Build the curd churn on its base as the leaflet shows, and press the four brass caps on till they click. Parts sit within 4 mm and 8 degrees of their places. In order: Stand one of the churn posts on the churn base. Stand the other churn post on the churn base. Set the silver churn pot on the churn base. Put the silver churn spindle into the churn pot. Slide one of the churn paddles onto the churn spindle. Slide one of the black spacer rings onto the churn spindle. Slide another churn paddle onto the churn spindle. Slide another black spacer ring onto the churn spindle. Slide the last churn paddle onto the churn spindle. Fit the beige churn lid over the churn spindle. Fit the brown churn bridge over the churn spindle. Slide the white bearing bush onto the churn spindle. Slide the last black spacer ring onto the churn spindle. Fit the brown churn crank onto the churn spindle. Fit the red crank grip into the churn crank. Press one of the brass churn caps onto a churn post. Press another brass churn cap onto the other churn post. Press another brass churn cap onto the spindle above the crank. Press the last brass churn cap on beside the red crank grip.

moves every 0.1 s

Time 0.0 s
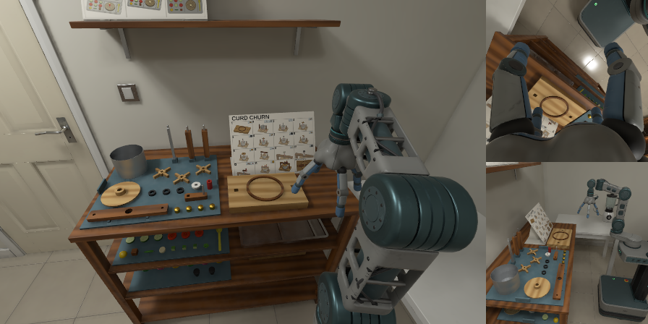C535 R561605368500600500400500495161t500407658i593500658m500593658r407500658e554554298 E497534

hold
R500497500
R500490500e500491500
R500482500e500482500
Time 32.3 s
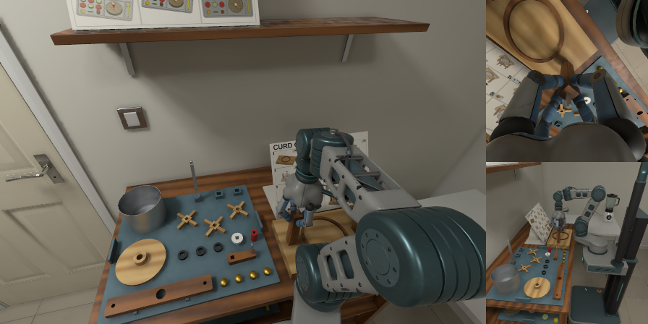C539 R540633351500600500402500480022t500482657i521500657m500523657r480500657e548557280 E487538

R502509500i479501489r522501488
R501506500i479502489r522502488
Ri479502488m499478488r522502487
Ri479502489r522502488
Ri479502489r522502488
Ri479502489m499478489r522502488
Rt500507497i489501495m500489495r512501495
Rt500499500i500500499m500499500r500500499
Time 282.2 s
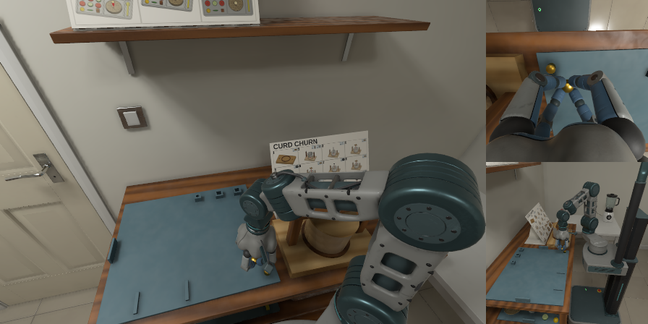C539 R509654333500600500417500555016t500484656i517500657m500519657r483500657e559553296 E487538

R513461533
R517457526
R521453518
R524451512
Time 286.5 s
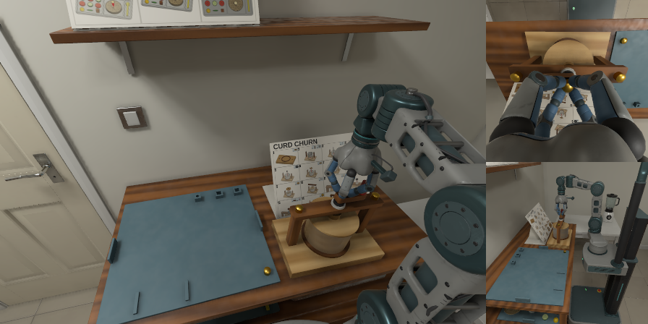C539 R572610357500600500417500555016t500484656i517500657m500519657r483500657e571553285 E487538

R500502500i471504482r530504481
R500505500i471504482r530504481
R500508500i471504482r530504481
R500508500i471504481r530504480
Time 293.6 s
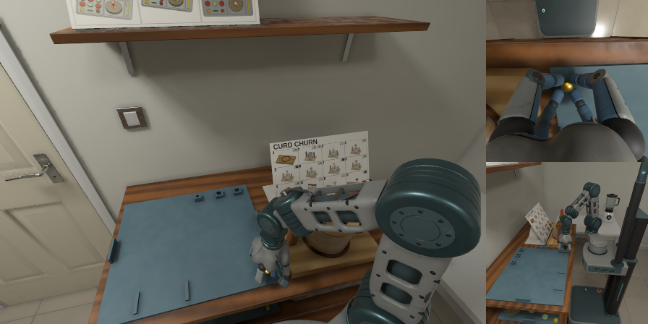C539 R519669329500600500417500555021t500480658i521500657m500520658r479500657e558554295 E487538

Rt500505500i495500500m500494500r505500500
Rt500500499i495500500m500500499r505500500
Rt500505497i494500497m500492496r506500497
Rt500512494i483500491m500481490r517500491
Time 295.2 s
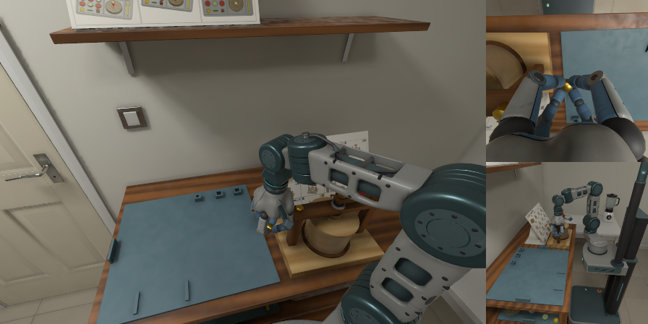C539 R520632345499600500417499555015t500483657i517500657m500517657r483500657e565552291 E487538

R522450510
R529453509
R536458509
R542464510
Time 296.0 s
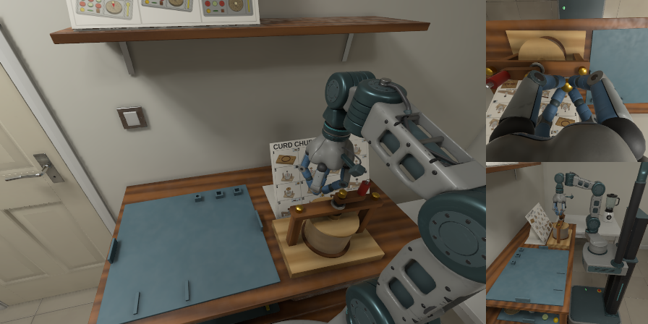C539 R554602354499600500417499555015t500483657i517500657m500517657r483500657e569552285 E487538

R554481511500501499500
R553481511
R551481510e509503516
R548483509
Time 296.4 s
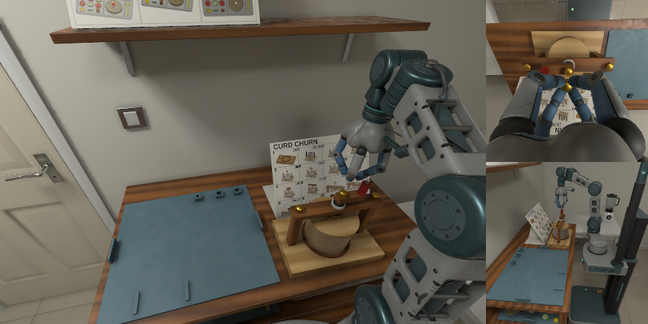C539 R575593358499600500417499556015t500483657i517500657m500517657r483500657e571553289 E487538

R541487509
R532493510
R521502510
R512508509
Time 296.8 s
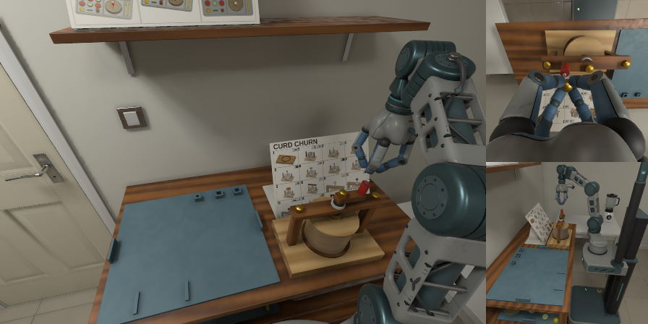C539 R587592362499600500417499556015t500483657i517500657m500517657r483500657e574554296 E487538

R505510507500500499500
R501508505
R500506503
R499504502
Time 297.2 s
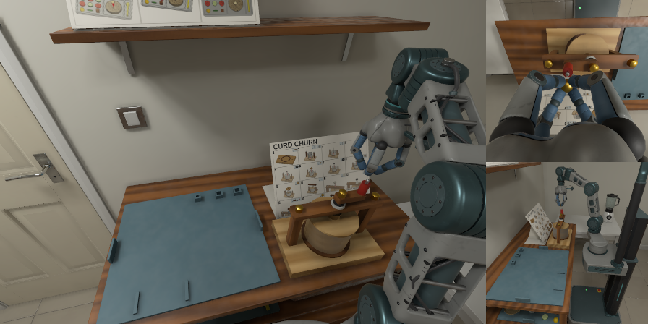C539 R588595364500600500417500556015t500483657i517500657m500517657r483500657e574555298 E487538

hold
R499501501
R500501500
hold
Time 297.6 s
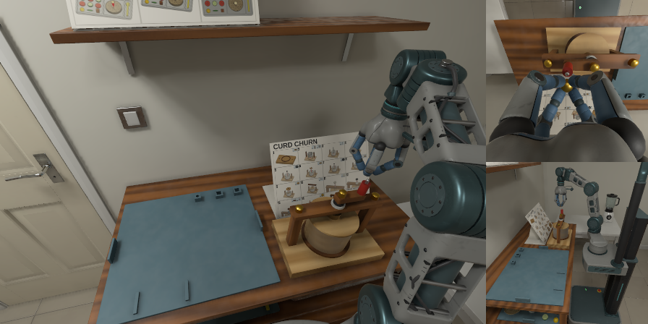C539 R587596364500600500417500556015t500483657i517500657m500517657r483500657e574555297 E487538

R500500500
hold
R500500500
R501501497
R501502493
R501503491
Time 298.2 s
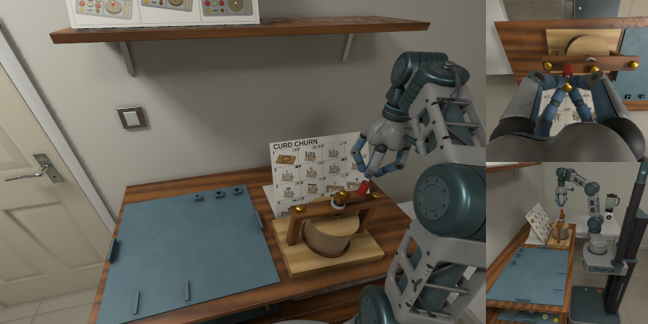C539 R588596362500600500417500556015t500483657i517500657m500517657r483500657e574554296 E487538

R501504492
R501505496
R501505498
R500505500t500517491i472500482
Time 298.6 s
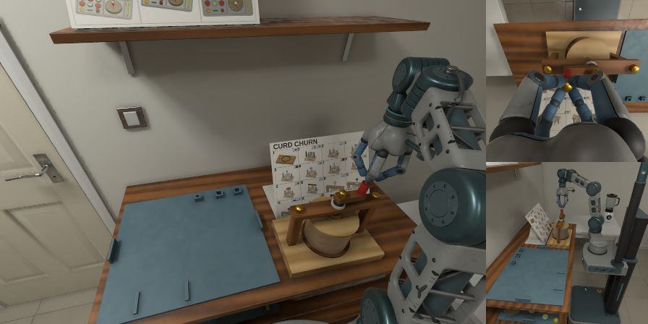C539 R588599361500600500417500556015t500483657i517500657m500517657r483500657e574554293 E487538

R500505500
R500506500
R500505500
R500503500
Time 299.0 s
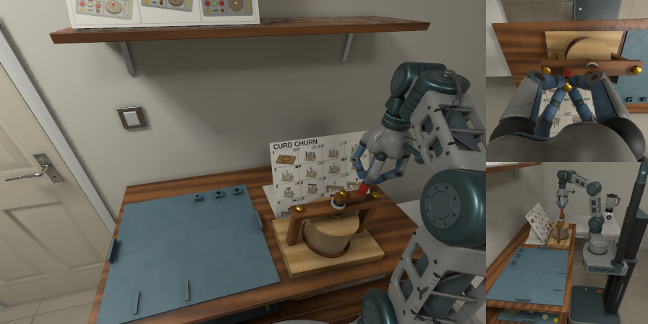C539 R588601361500600500417500556015t500483657i517500657m500517657r483500657e574554292 E487538

hold
hold
hold
R498501499500501500500
R497503498500503500500
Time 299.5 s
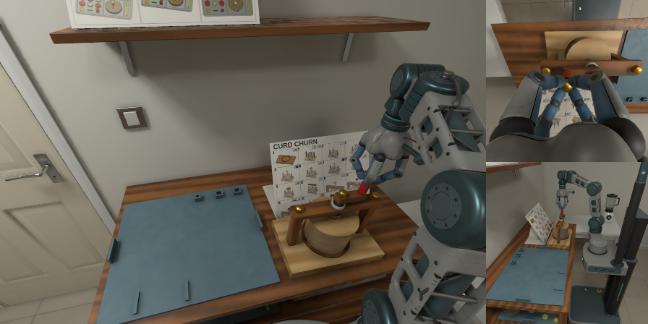C539 R587601361500600500418500557015t500483657i517500657m500517657r483500657e574554292 E487538

R497504498
R497505499
R498508500
R498509500
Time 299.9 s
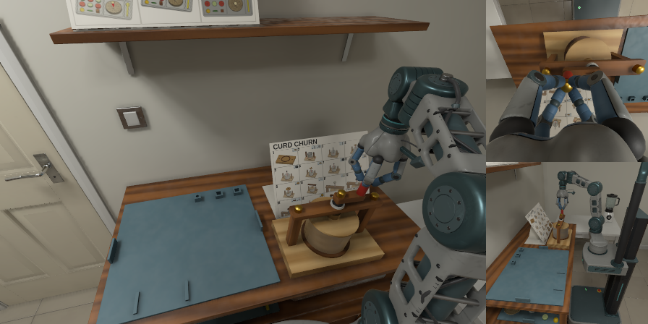C539 R587602360500600501419500558015t500483657i517500657m500517657r482500657e574554291 E487538

R498508500
R498508500t500519490i473500483
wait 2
R497503500
R497499500
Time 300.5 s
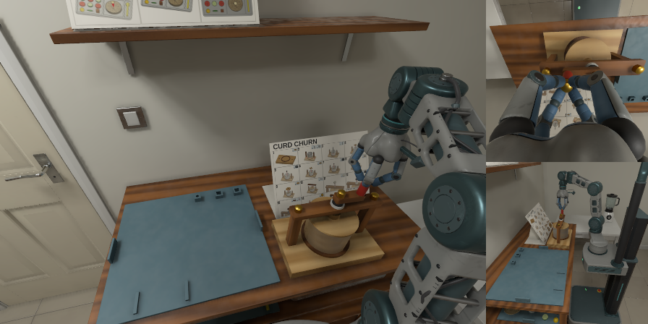C539 R587602360500600501419500558015t500483657i517500657m500517657r482500657e574553291 E487538

R496497500
R495496499
R494496499
R495497499
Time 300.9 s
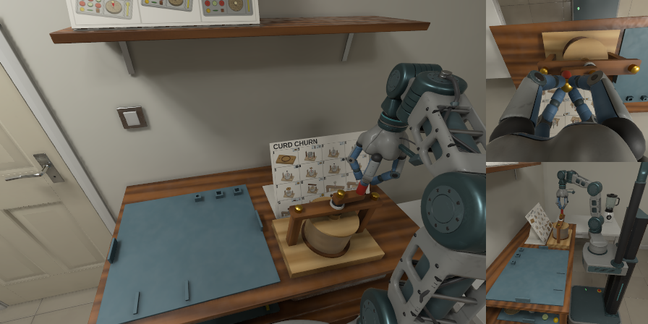C539 R585601360500600500419500558015t500483657i517500657m500517657r483500657e574553291 E487538

R497498499
R498498499
hold
hold
hold
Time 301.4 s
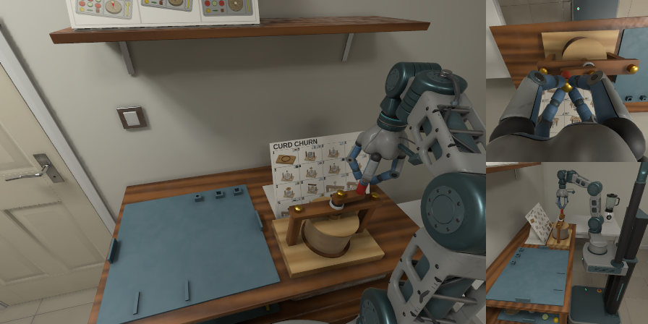C539 R585600360500600500419500558015t500483657i517500657m500517657r483500657e573553290 E487538

R501501501
R502503501
R503503501
R503503500
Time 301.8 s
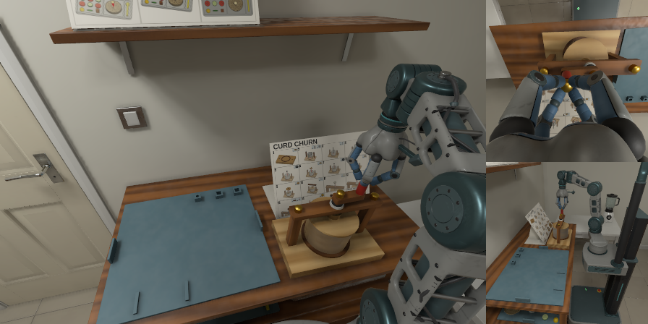C539 R586601360500600500419500558015t500483657i517500657m500517657r483500657e574553291 E487538

hold
hold
hold
Rt500510495i485500492m500485492r514500492
Rt500500501i501500500m500501500r499500500
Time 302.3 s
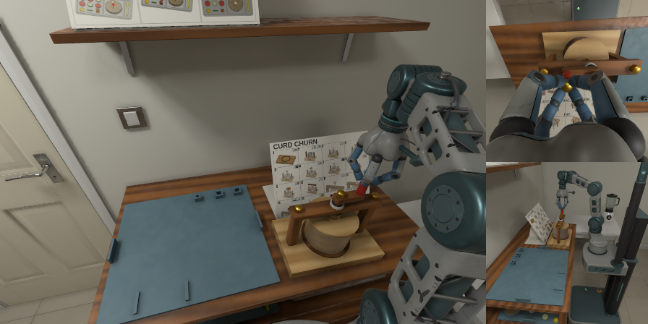C539 R586601360500600500419500558016t500482657i517500657m500517657r482500657e574553291 E487538

Rt500498500i502500500m500502500r498500500
Rt500496500i504500500m500504500r496500500
Rt500493499i507500500m500508500r494500500
Rt500492500i507500500r493500500
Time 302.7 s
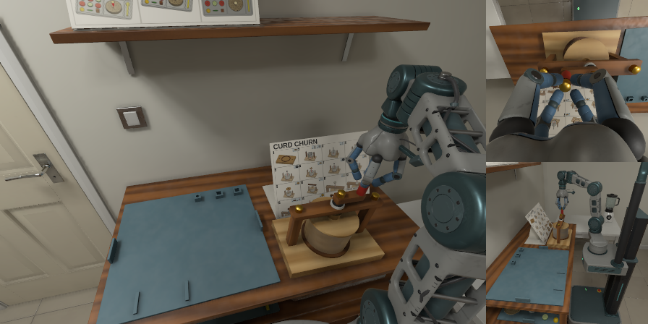C539 R586602360500600500419500558029t500476657i523500657m500524657r476500657e574553291 E487538

R500500500t500496500r496500500
hold
hold
hold
R500492500t500488500i513500500m500512500r487500500
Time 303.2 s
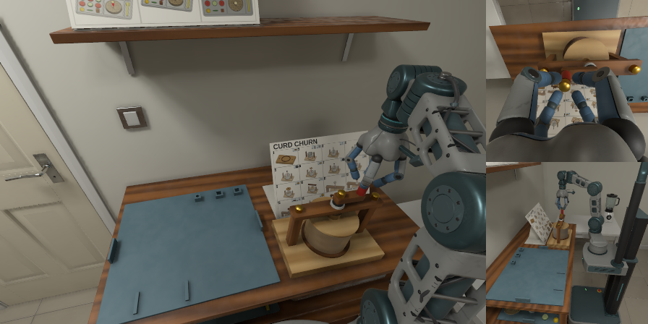C539 R586601360500600500419500558036t500473657i527500657m500527658r473500657e574553291 E487538

R500484500t500476500i525500500m500524500r475500500
R500480498t500468501i534500500m500534500r466500500
R501480494t500469500i532500500m500532500r468500500
R503483487
